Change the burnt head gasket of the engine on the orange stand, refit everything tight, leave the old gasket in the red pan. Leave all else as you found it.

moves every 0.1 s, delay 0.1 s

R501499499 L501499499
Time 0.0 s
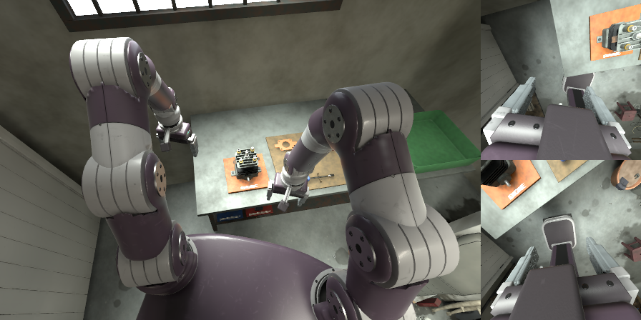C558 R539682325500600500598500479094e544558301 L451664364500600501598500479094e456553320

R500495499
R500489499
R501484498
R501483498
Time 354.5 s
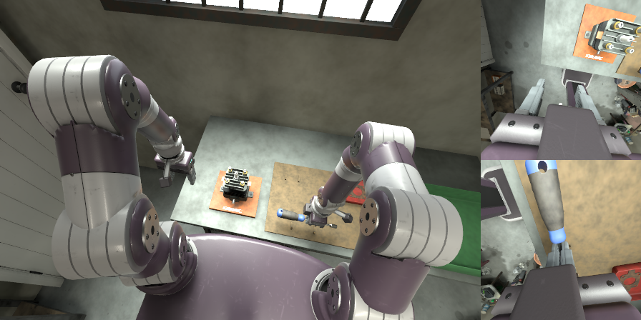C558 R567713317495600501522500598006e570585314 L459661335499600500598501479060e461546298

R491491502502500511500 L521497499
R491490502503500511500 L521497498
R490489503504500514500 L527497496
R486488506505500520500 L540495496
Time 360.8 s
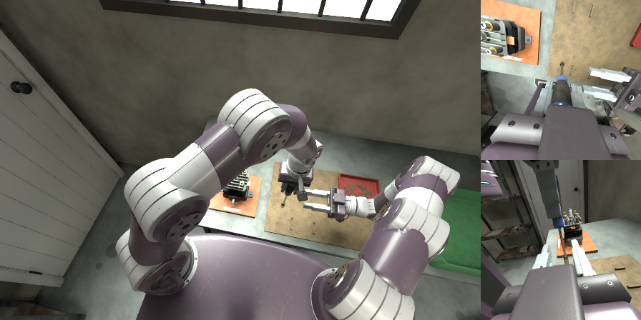C558 R558687328402507521521500598040e607614307 L543672331501600500598499479031e505563303

L491462502499505496500
L486453504497506495500
L478454507497507494500
L469461511497507493500
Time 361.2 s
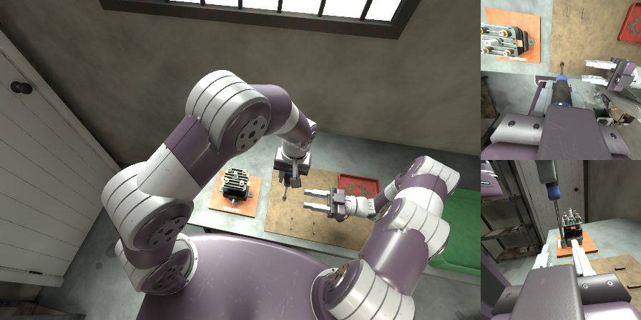C558 R558687328402507520521500598040e607614308 L538655333509600497595490470031e494552299

L459472515497506494500
L453481517498506495500
L450487518498506495500
L449490517498506496500
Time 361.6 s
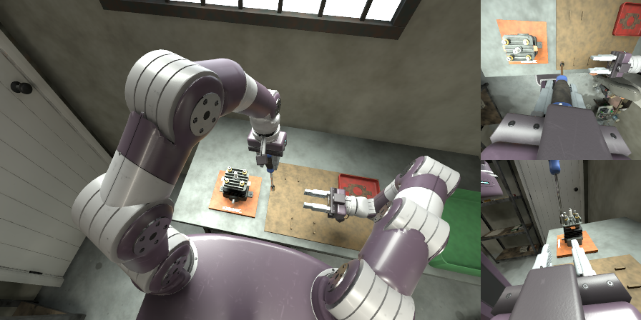C558 R558687328402507521521500598040e608614308 L520646340518598492590480462031e480546299

L449494518498506496500
L450498518498506495500
L451502518498505495500
L456506516499504496500
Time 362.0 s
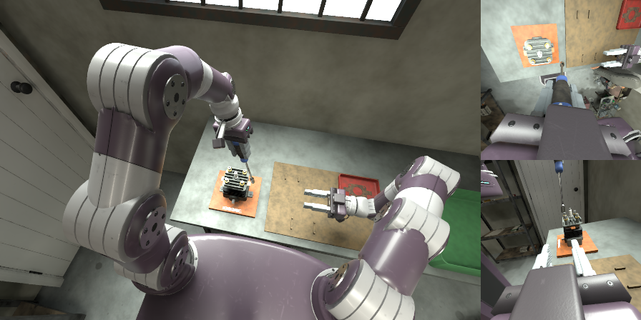C558 R558687328402507521521500598040e608614307 L496645350526596487584471455031e470547303

L472512510500503498500
L488516503
L497511499
L500504499
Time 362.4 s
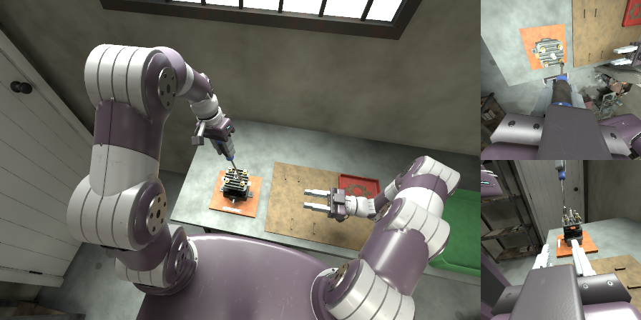C558 R558687328402508521521500598040e608614307 L492650351526595486583470453031e468549308

hold
L499499499
hold
L500499499
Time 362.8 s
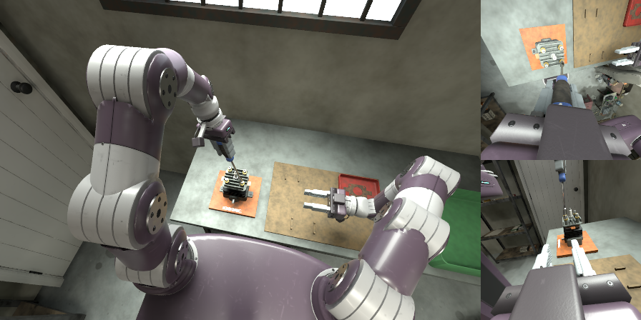C558 R558687328402508521521500598040e608614307 L492650351526596486583470453031e468549308

L501500500
hold
L500501499
L499502499
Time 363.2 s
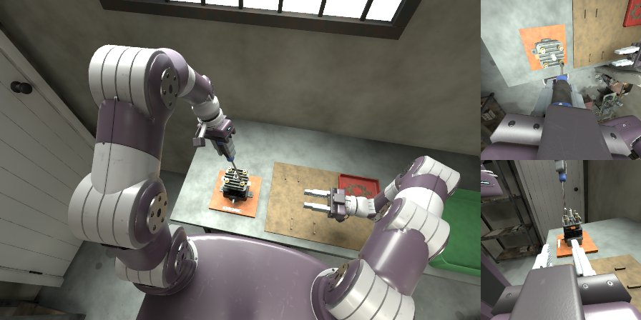C558 R558687328402508521521500598040e608614307 L492651352526596486583470453031e468550308

hold
L499501499
L499499499
hold
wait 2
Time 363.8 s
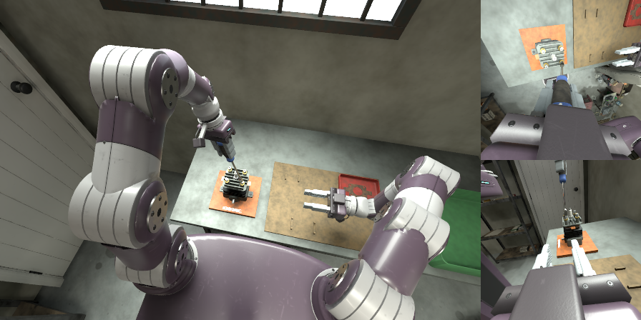C558 R558687328402508521521500598040e608614307 L492651352526596486583470453031e468550309

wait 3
L500499498499500499500
L501499498
L502499498
L501499496
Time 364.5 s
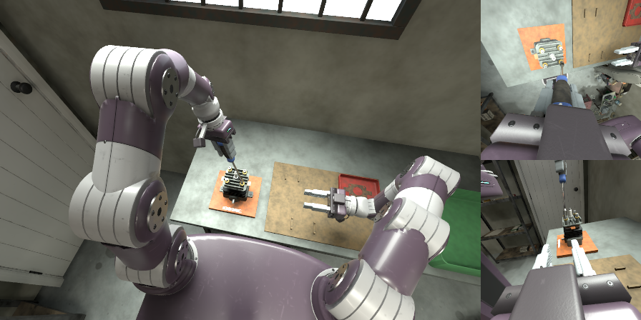C558 R558687328402508521521500598040e608614307 L493651351526595485583470454031e468550309

L501499495
L502499498
L504499500499500500500
L507498497500497503500
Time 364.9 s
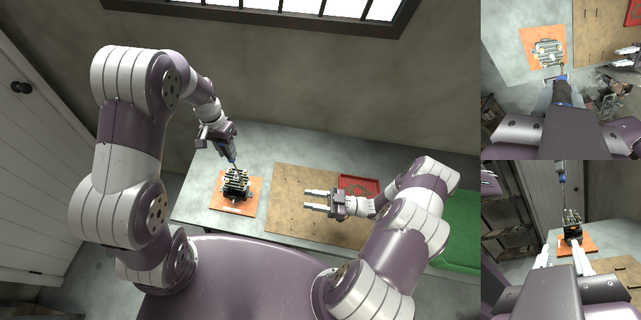C558 R558687328402508521521500598040e608614307 L494651351525596486584471453031e469550308

L509497493501493506500
L511497493501491507500
L512498494501492507500
L511499495502497505500
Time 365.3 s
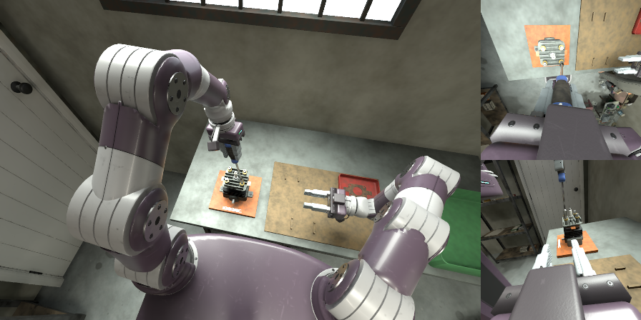C558 R558687328402507521521500598040e608614308 L498650349514599491591484463031e473548305

L508500495502502503500
L506501496502509502500
L504501497502514501500
L503502498501516500500
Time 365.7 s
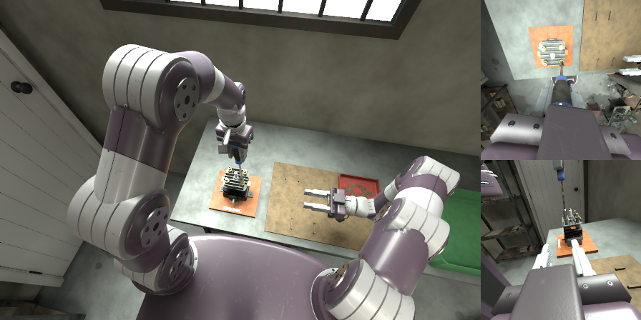C558 R558687328402508521521500598040e608614308 L501649348507600494587491452031e476547303

L502501498501515500500
L504500497502508502500
L506499495502500504500
L505500496502496504500
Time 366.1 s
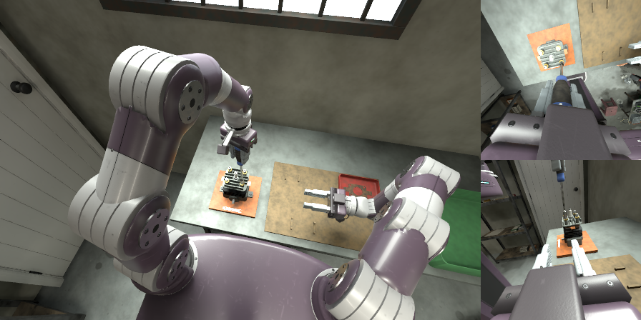C558 R558687328402508521521500598040e608614307 L503650347501600497581497442031e478547302

L504500497501496503500
L502500498500497501500
L500499499
L499499499500500499500
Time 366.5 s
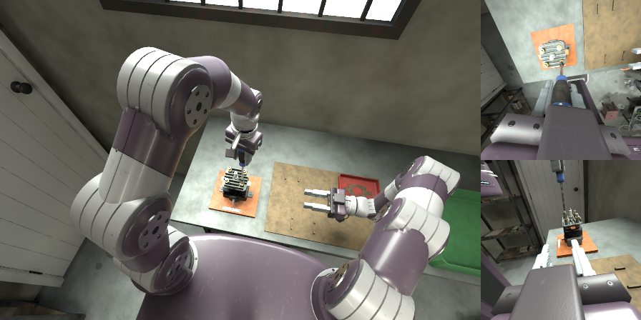C558 R558687328402508521521500598040e608614307 L504651346498600498584500446031e480548302

hold
L499499499500501499500
L499499499500508499500
L499500499500515499500
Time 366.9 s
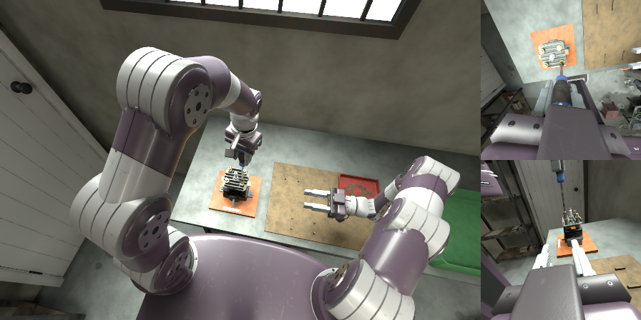C558 R558687328402508521521500598040e608614307 L504651346498600498579500439031e479548302

L500500499500518499500
L500501500500518500500
L500501500500519500500
L499501500500519499500
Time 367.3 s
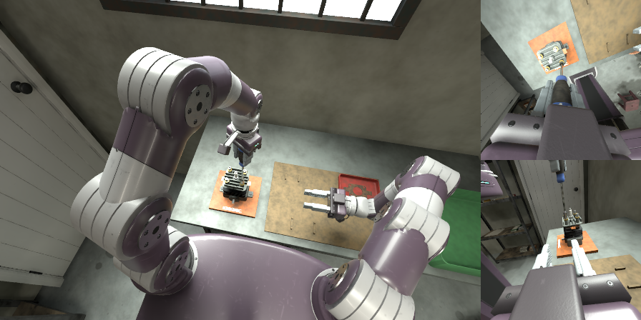C558 R558687328402507521521500598040e608614308 L504651347497600498560500420031e480548302

L499501500500519499500
L500501500500519499500
L500501500500520499500
L500501500500520499500
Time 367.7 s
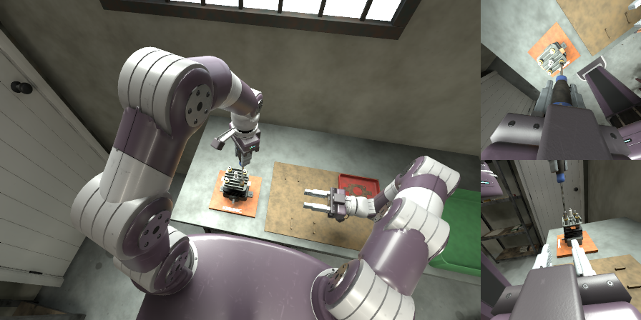C558 R558687328402507521521500598040e608614308 L504651347497600499539500408031e480548302

L500501500500520499500
L500501500500519499500
L500501500500515499500
L500501500500510499500
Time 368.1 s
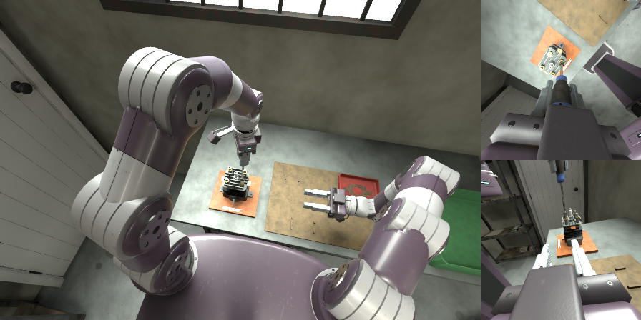C558 R558687328402508521521500598040e608614308 L504651347497600499516500401031e480548302

L500501500501508499500
L500501500501508499500
L500501500500508499500
L500501500500508499500
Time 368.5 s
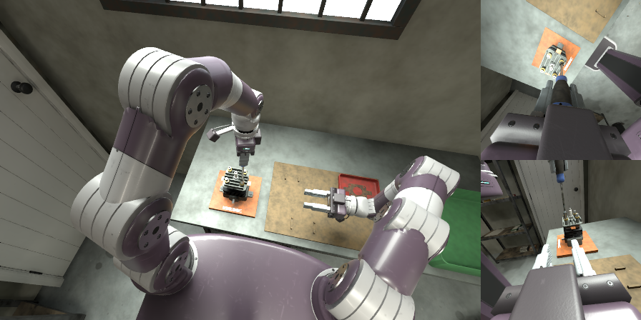C558 R558687328402507521521500598040e608615308 L504651347497600500507500400031e480548302

L500501500500508499500
L500501500500508499500
L500501500500508499500
L500501500500509499500
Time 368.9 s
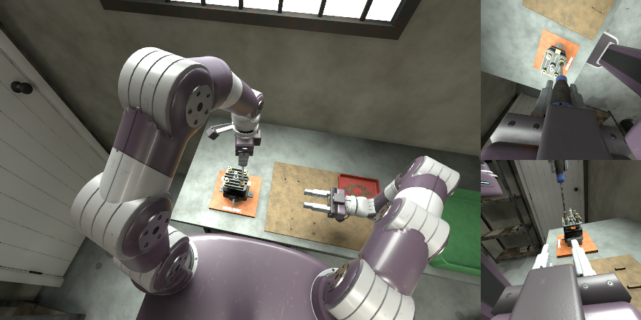C558 R558687328402508521521500598040e608614308 L504651347497600500498500400031e480548302

L500501500500509499500
L500501500501508499500
L500501500501508499500
L500501501500509499500
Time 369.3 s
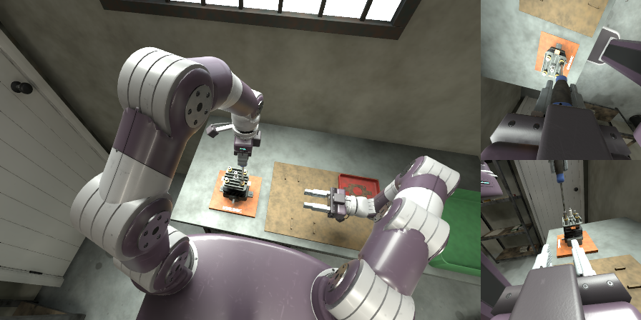C558 R558687328402507521521500598040e608614308 L504651347497600500488500401031e480548302

L500501501500509499500
L501501500500508499500
L501501500501508499500
L501501500501509499500
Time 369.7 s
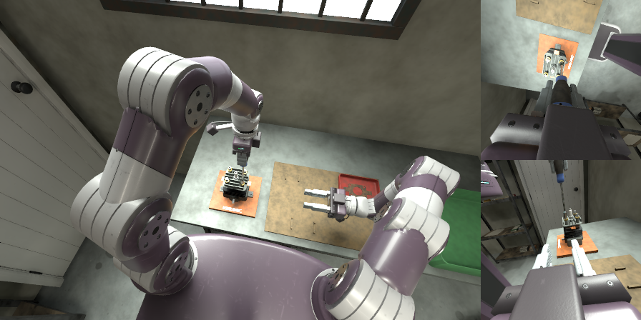C558 R558687328402508521521500598040e608614308 L505651347497600500480500402031e480548302

L501501501500509499500
L501501501500509499500
L501501501500509499500
L501501501501509499500
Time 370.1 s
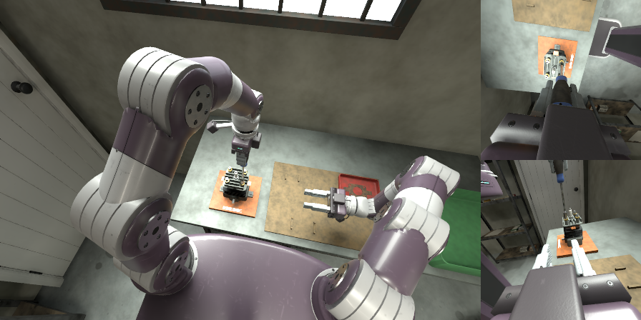C558 R558687328402508521521500598040e608614308 L505651347498600500471500404031e480548302

L501501500501509499500
L501501501501509499500
L501501501500509499500
L501501501500510499500
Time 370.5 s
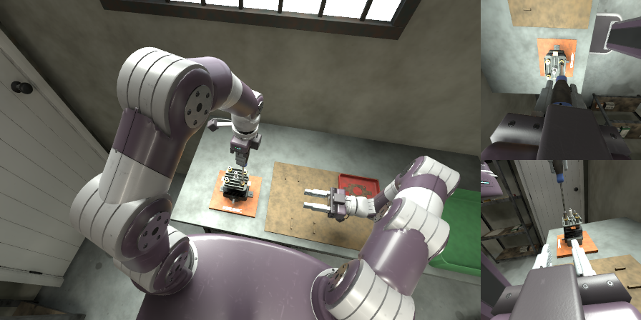C558 R558687328402508521521500598040e608614308 L505651347498600501462500407031e480548302

L499499499500498499500
hold
hold
L500499499
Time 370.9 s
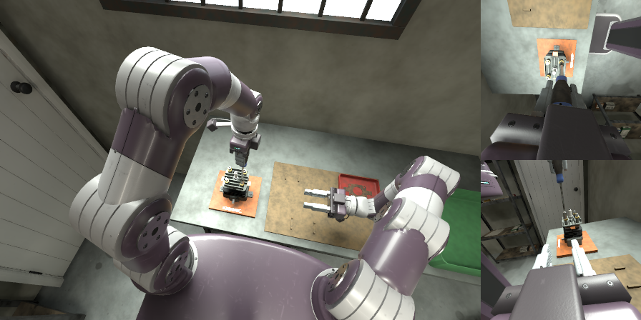C558 R558687328402507521521500598040e608614307 L504651347498600500464499407031e480547301

hold
L500495499
L499490499
L499487499
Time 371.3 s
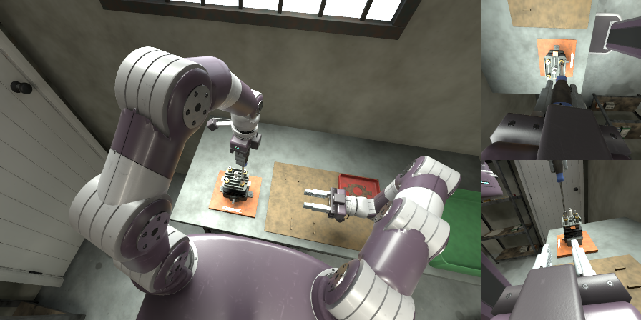C558 R558687328402508521521500598040e608614307 L504649347498600500464500407031e479547300

L499487499
L499489500500498500500
L498492501499495500500
L497493502498490499500
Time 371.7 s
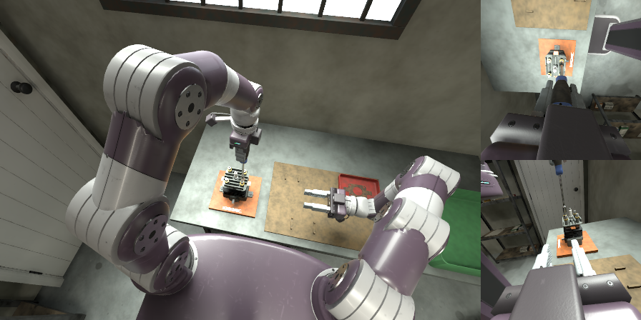C558 R558687328402507521521500598040e608614308 L504644347499600500467500406031e478545299

L496492502497485499500
L494492503497483498500
L493492504497483498500
L491494505497482498500
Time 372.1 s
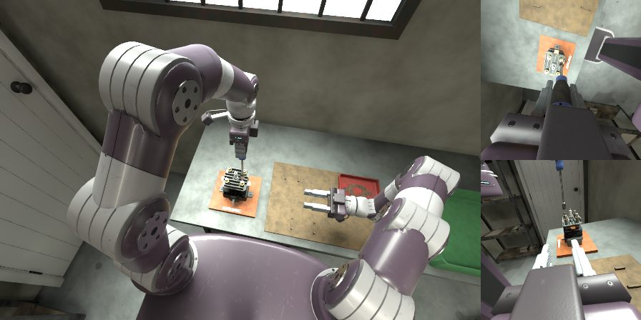C558 R558687328402507521521500598040e608614307 L503641349502600495490496401031e476545300

L490497507497482498500
L489498508497482499500
L488499508497482499500
L488500508497482498500
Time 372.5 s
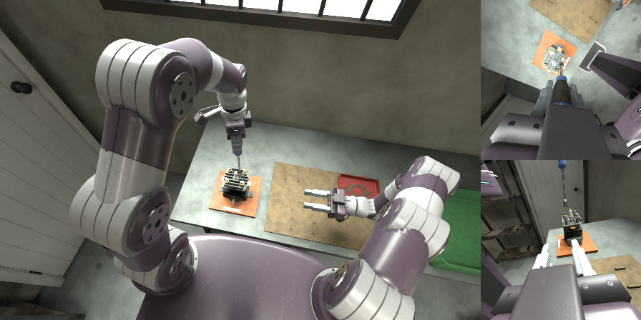C558 R558687328402507521521500598040e608614307 L498641352506599491518491402031e474546303

L488500508497483498500
L488500508497483499500
L487500507497482499500
L487500507497482498500
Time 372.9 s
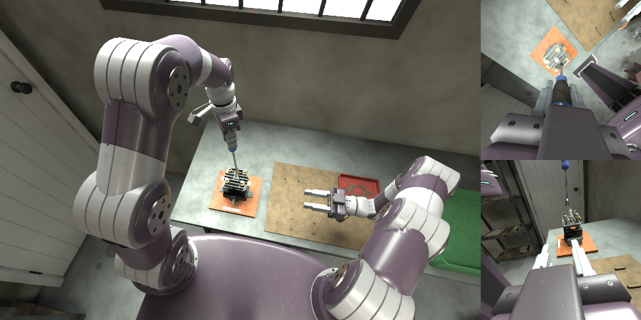C558 R558687328402508521521500598040e608614307 L493641356511599489542485411031e472547307

L488500506497482498500
L488500506497482499500
L488500506498482499500
L488500505497483498500
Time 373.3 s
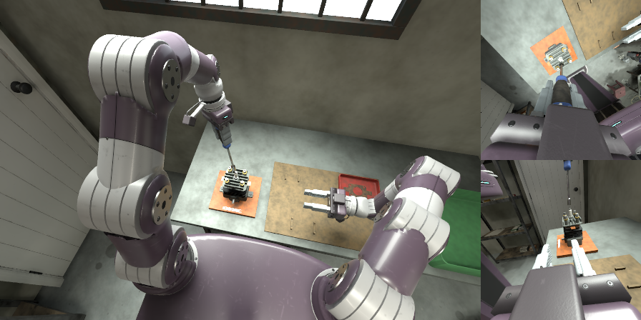C558 R558687328402508521521500598040e608614307 L489642359517598488565480426031e468547309

L488500505497483498500
L488500505497482498500
L488500504497482498500
L488501503497482499500
